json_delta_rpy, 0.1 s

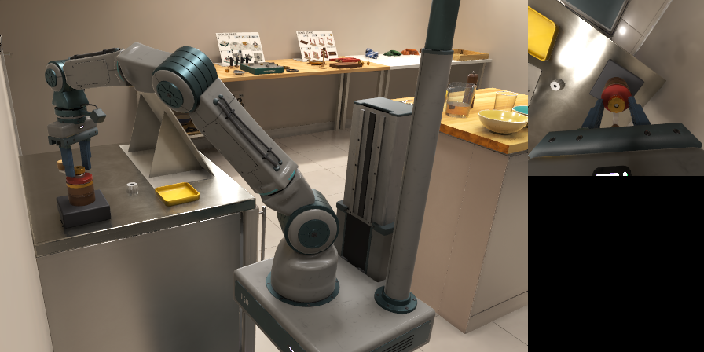R 424 -443 131, 1 0 -100, 82 57 0, 44. Base. Camera 613 666 552, -51 -77 -38, -84 54 3

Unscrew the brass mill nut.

{"arm": {"grip": 0.04}}
